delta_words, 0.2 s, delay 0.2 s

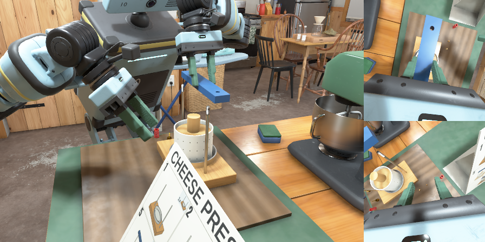R -68 248 504, 62 79 -6, -10 0 -100, 52. L 56 207 694, 12 93 -35, -94 0 -33, 37. Base. Camera 476, 0 42 91, 100 0 0

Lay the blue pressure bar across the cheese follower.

R right 0 L left 21 down 13 near 9 tipaway 0 close 10 B500500500
